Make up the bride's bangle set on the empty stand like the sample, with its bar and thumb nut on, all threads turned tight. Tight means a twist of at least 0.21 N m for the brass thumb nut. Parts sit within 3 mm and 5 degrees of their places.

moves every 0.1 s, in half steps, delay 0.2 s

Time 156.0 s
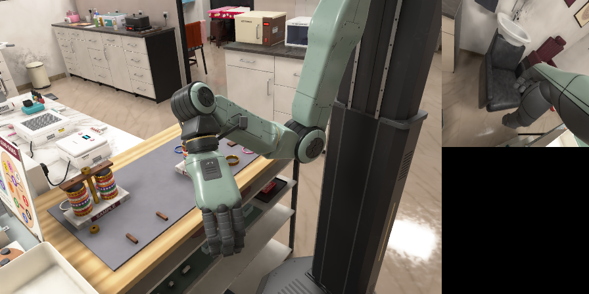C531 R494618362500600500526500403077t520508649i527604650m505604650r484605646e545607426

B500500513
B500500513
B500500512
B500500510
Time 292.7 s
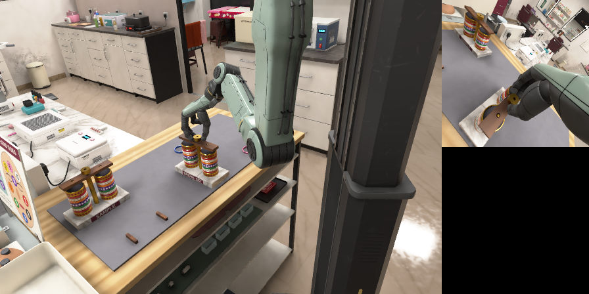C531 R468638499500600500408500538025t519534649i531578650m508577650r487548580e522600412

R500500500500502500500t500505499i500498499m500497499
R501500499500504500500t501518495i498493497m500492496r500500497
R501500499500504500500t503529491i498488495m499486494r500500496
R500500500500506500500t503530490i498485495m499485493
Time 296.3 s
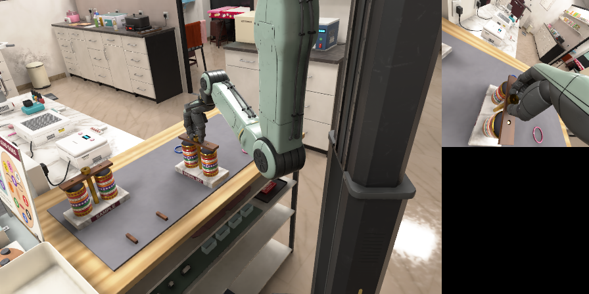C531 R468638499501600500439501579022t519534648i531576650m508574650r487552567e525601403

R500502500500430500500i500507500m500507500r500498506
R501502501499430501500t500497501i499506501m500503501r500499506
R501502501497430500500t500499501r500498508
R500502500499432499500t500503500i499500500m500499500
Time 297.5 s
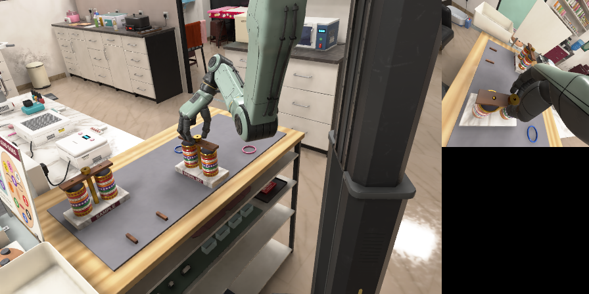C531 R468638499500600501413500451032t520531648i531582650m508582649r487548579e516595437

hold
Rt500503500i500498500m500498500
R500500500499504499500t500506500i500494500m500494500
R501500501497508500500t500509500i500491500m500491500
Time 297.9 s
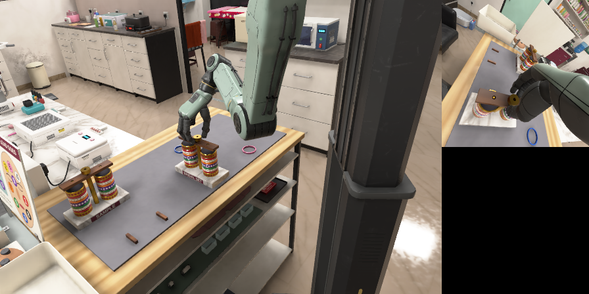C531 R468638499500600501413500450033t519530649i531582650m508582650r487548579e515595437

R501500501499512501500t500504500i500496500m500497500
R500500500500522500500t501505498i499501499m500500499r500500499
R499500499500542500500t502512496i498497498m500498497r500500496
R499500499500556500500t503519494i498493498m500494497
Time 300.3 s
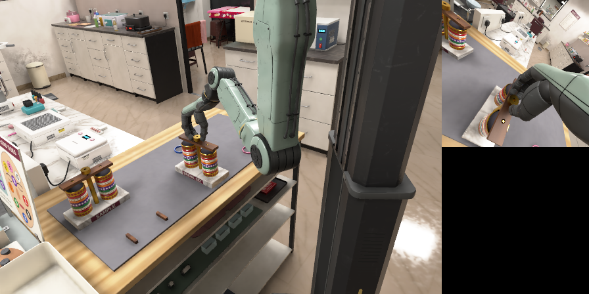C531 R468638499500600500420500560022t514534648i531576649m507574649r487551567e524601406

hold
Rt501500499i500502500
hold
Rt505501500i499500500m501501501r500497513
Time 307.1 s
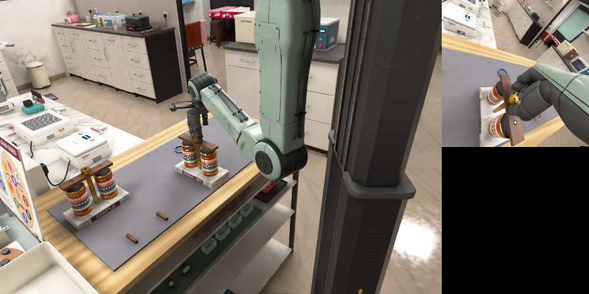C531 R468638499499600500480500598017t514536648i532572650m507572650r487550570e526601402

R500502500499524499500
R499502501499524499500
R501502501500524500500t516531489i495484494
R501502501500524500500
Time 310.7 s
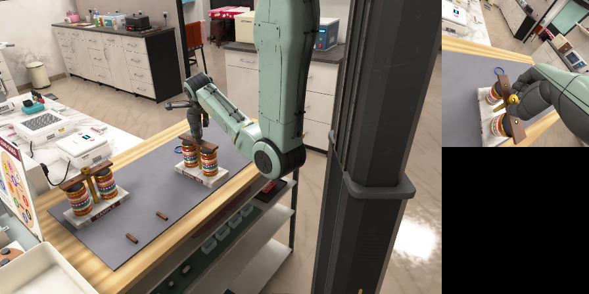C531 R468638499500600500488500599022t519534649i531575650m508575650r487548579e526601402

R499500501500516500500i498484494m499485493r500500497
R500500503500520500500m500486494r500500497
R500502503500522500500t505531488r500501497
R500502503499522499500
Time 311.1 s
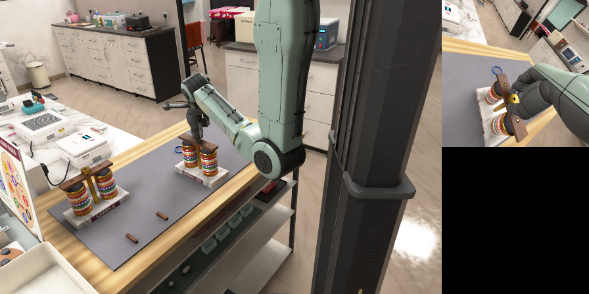C531 R468638499500600500496500600018t518537648i531575650m507574649r487548574e525601403

R500502503499522499500r500501497
R500502503500524500500
R501500501500524500500t509532488i496486495r500501497
R501500501500524500500
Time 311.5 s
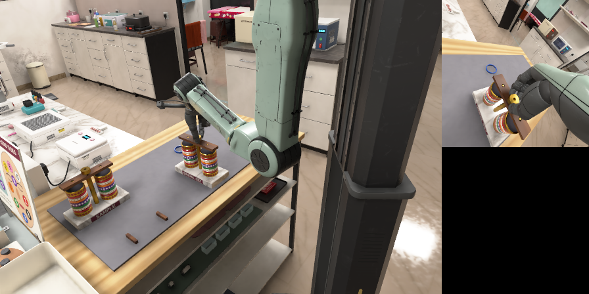C531 R468638499500600499512501599017t516537648i532574649m508574649r487549571e523601405

R501502501500524500500
R504502501499524499500t514532488r500502499
R504500501499524499500
R506500500500526500500
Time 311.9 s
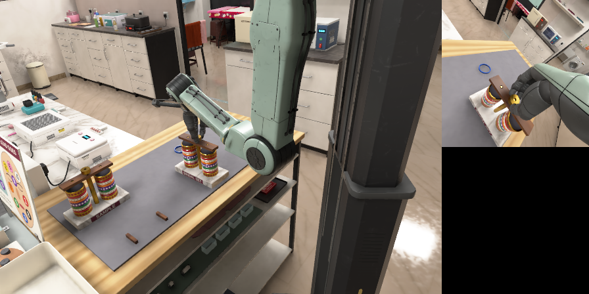C531 R467638499499600500529500596017t512538648i531573649m508575649r487550568e521601408

R506500500500526500500t517532488m499484493
R506500500499526499500
R506502500499526499500t518532488
R506500500500526500500
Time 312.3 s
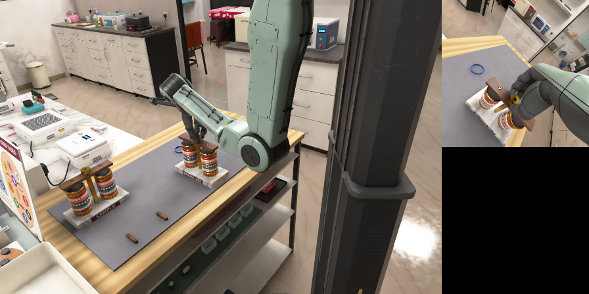C531 R467638499499600500544500590017t512538648i531573649m508575649r487552567e518600411

R504500498500526500500t520532487i497486495
R503500500500524500500
R500500503499518499500
R496500504499514499500i496483494m500490496
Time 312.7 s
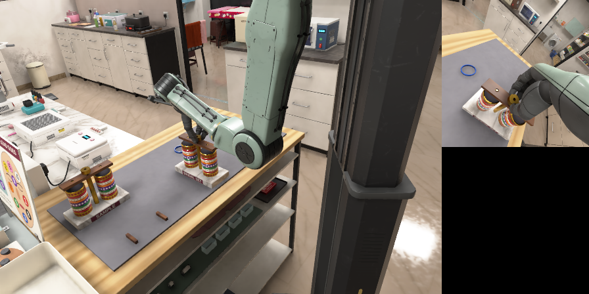C531 R468638499499600500559500581017t514538648i531574649m507573649r487552567e514600414

R496500504500508500500
R497500506t517532487i495481493m500492496
hold
hold
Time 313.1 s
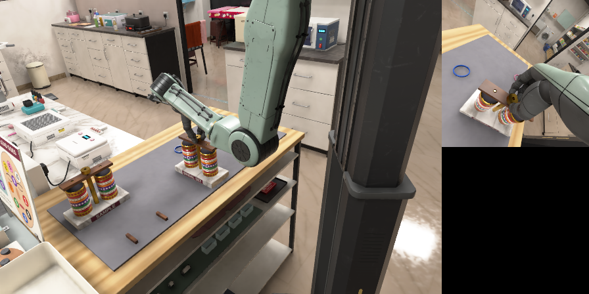C531 R468638498500600500566500575015t515538648i532575650m507569648r487552567e512599415

R495500509500496500500t512520494i498488496m500495498
R492498512500488500500t502503500i500498500m500499500
R492498512500468500500t500499500i501500500m500501500
R492498509501448501500i500501500
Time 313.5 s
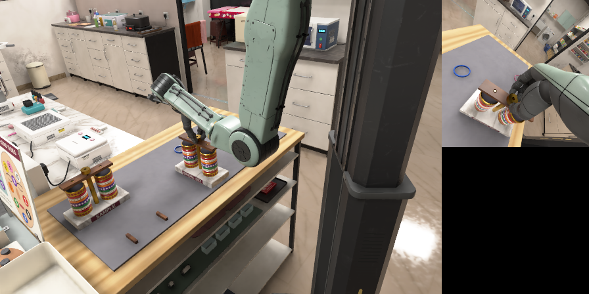C531 R468638499500600500565500576015t515538648i531575650m507569648r487552567e513599415

R493500507500440503500i500501500m500502500
R493500504500438503500t500499500i499500500m500502500
R490498502501436501500t500496499i500502499m501506500
R493500499501440501500t502493500i499506499m501509501r500498505
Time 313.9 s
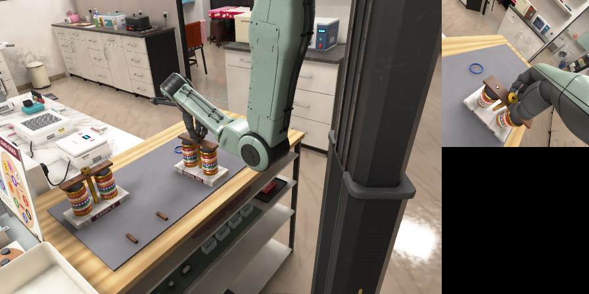C531 R469638500500600499537501593019t515536648i532578650m506570648r487552567e519600410

R497500500501452501500t503494500m502510501r500499506
R500500500501464501500t503497501i499503500m502508501r500499506
R501500499501482501500t502500501i500499501m501503501r500499506
R501500499m500499500r500498505
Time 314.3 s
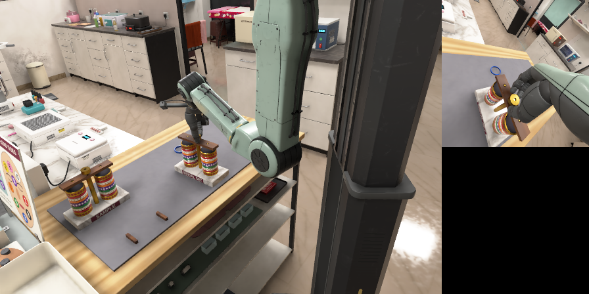C531 R467638500500600499495501600033t517530648i531583649m508581649r487551571e524601404

R500500500500500500500t501501500i500498500r500498505
hold
Rt501502500i500497500
R501500501t501504500i500495500m500496500
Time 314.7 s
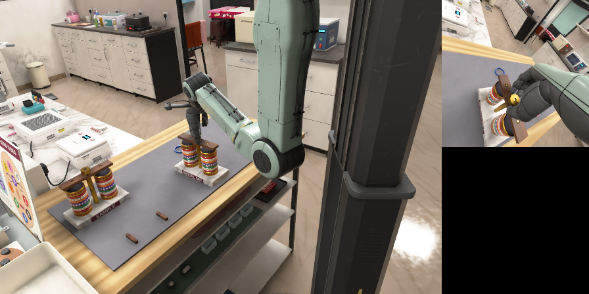C531 R467638500500600500486500599034t519530649i531582650m508583649r487549578e525601403

R503500503i500495500
Rt500504500i500494500m500496501
Rt500499500i500495500m500496500
R500498500500502500500i500494500m500495500
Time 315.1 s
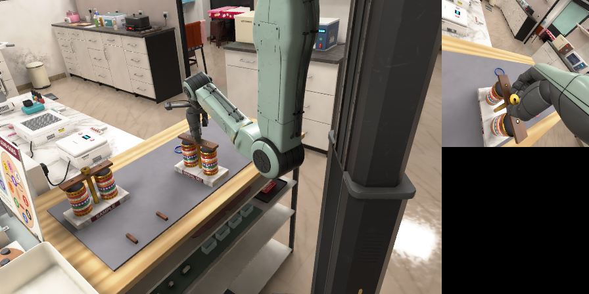C531 R468638500500600500486500599026t520533649i531577650m508580649r487548580e525601403

Ri500500499m500495500
R500500500499502499500t500506499i499496499m500498499
R501500499499504499500t501519496i498490497m499493497r500500497
R501500499500506500500t502525493i498487496m499490495r500500496
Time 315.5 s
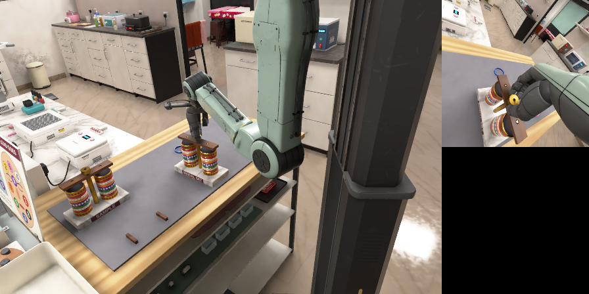C531 R468638501500600500487500599024t520532649i531574651m508576650r487548580e525601404

R501500499500508500500t502522493
R501502499500512500500t502523492i498487495m500489495r500500497
R501502501500518500500t502524492i497486495m499488495r500500497
R501502499500522500500t503527490i497485494m499487494r500500497
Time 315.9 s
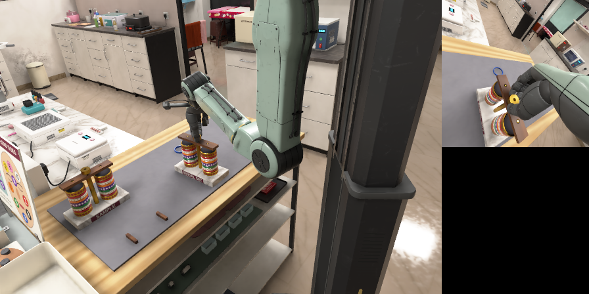C531 R467638500500600499491501600020t519536648i531573650m508575650r487548576e525601404

R501502499501524499500t505530489i497484494m499485493r500501497
R503502500500524500500r500501497
R503502500499524499500r500501497
R503502500499522499500r500501497
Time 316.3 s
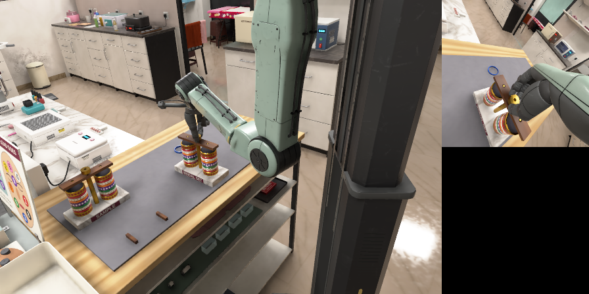C531 R467638501500600500507500600019t517536648i531572649m508575649r487549572e523601406

R503502500500522500500
R503502500500524500500t510529490r500501498
R503502500499524499500
R504502498499524499500t513529490r500501499
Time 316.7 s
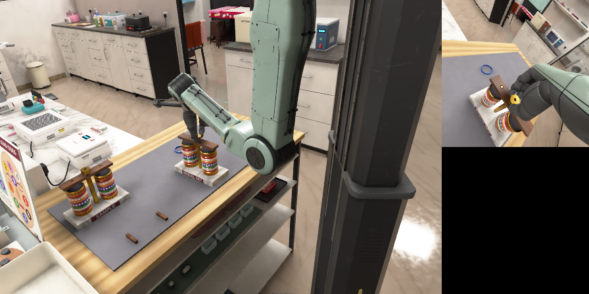C531 R467638501500600500523500597017t514537648i532571649m508575649r487550569e521601408

R506502500499524499500
R506502500500524500500
R504500498500524500500t515530489
R506500497499526499500
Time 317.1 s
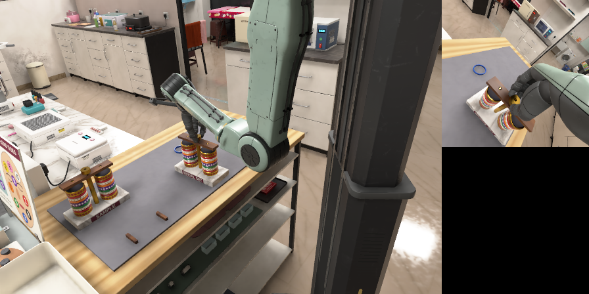C531 R467638501500600500539500592017t513537647i532570649m508575649r487551567e518600411

R507502498499526499500t517530489m499483493
R507502498499526499500
R506500497499526499500
R506500497499522499500t519530489
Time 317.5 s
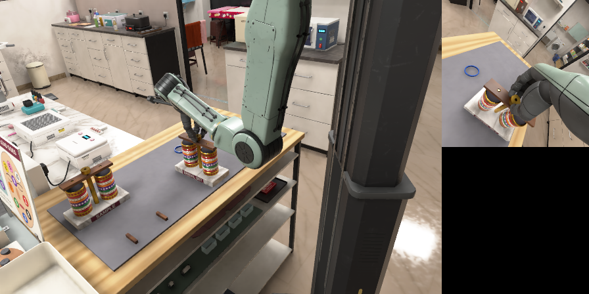C531 R467638501500600500554500584016t512537647i532569649m508576649r487551567e514600414

R506502497499516501500
R504502496499510501500t520530489m499482492
hold
Rt521530488i496487495
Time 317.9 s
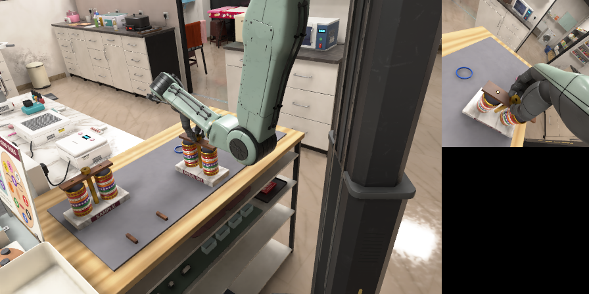C531 R467638501500600500565500576017t512537647i532569649m508577650r487551567e512599416

hold
Rt514523493i497490496m499486494
R504500496t506508499i499496499m499495499
Rt500499500i500500499m500499500
R504498496i500501500m500501500
Rt501499500
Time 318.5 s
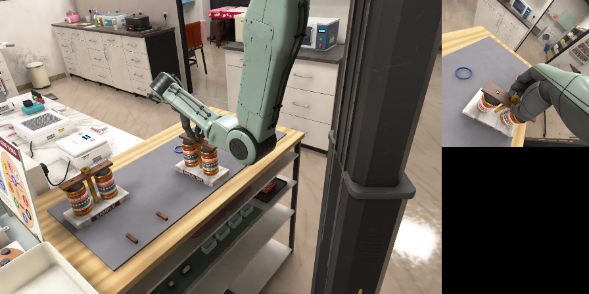C531 R467638501500600500566500575017t512537647i533569649m509578650r487551567e511599417

R504498496t501499500i499501500m500500499
R504496498t501497500i499503500m500502500
R504492498t503493500i499509500m500506499r500499503
R503484497t505491501i500515500m500509500r500497507
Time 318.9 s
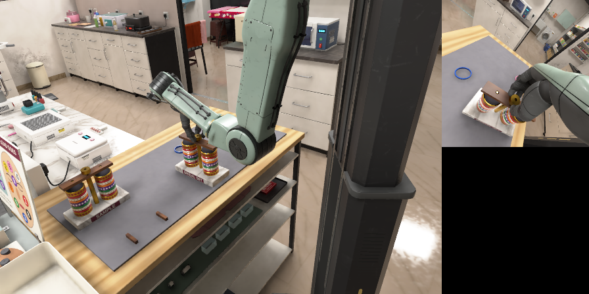C531 R467638501500600500566500575021t512535647i533571649m509580650r487551567e511599417

R500470497500492500500t505490501i497518500m500510500r500498509
R497458500500482500500t504490501i498514500m500510500r500498507
R500446500500474500500t503490500i499509500m500509500r500500505
R500438500500468500500r500500503
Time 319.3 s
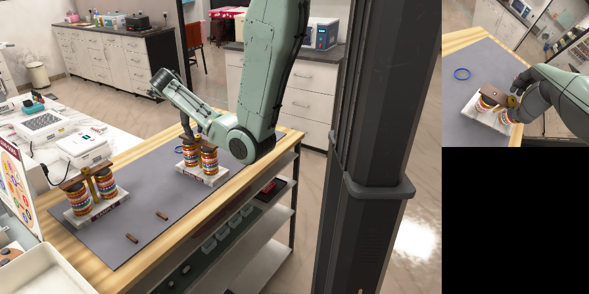C531 R468634500500600500565500576042t516526648i532587650m509588650r487549574e511599417

R500436500500466500500m500502500r500500502
R501438501500466500500m500499500
R500448500500466500500
R500460500501466499500
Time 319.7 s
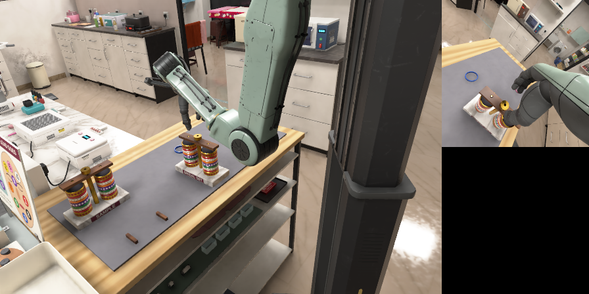C531 R468621500500600500546500589060t519517648i531595650m509597650r487548579e513599416

R500472500501474499500
R500484500500484500500
R500494500
hold
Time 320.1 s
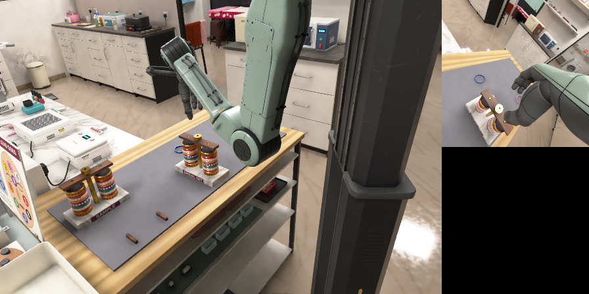C531 R468612500501600500524500597060t519516648i531595650m509596650r487548579e514599416

R500500500
hold
hold
hold
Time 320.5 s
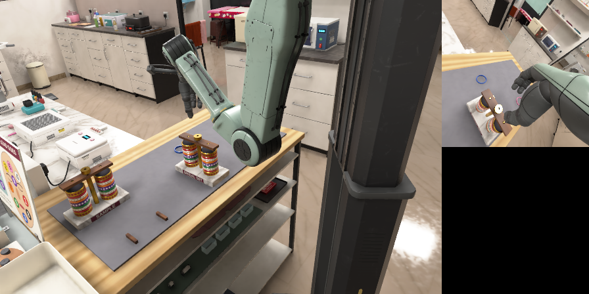C531 R468611501500600500521500598060t519516648i531595650m509596650r487548579e514599416

hold
hold
hold
hold
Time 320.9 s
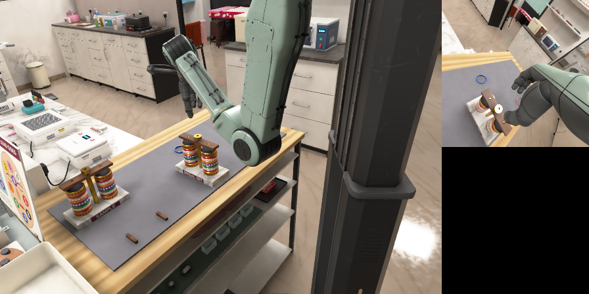C531 R468611501500600500521500598060t519516648i531595650m509596650r487548579e514599416

hold
hold
hold
hold
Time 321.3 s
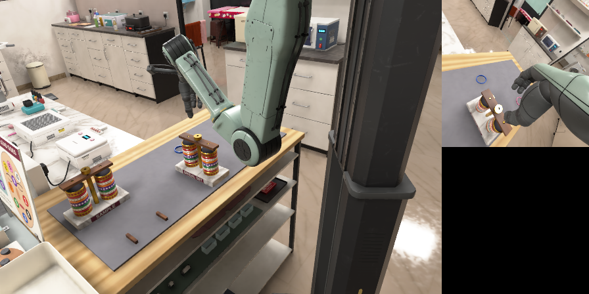C531 R468611501500600500521500598060t519516648i531595650m509596650r487548579e514599416

done
